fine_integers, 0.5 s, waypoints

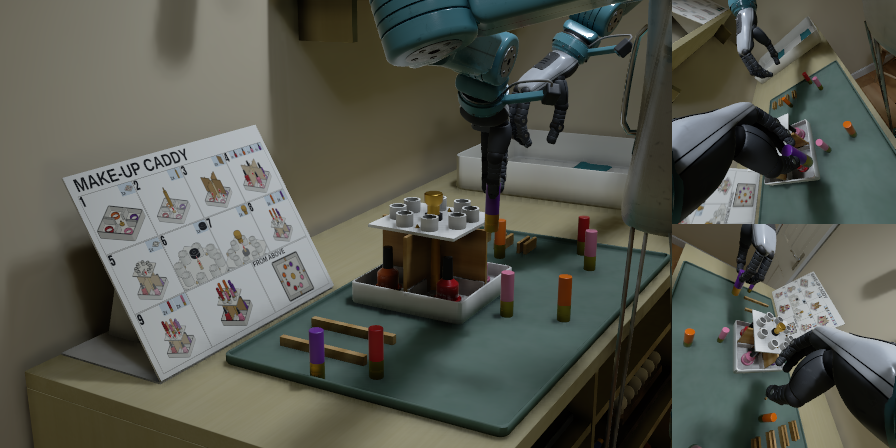R 352 -164 246, 0 0 -100, 65 76 0, 32, tips 15 23 124, 24 70 125, 6 70 125. L 319 89 227, 0 0 -100, -40 92 0, 14, tips 16 -31 125, 24 -60 126, 6 -59 126. Base. Camera -208 1301 562, 52 -80 -28, -84 -54 -2
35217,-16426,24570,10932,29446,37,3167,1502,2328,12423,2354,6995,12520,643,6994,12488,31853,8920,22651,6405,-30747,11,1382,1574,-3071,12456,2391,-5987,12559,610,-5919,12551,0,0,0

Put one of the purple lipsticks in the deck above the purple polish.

37545,-19815,27776,12021,28993,-26,3161,1512,2284,12433,2352,6920,12518,646,6971,12489,43843,1585,26925,7562,-30505,-28,7,1574,-3671,12256,2323,-5742,12484,604,-5683,12452,4,-4,0
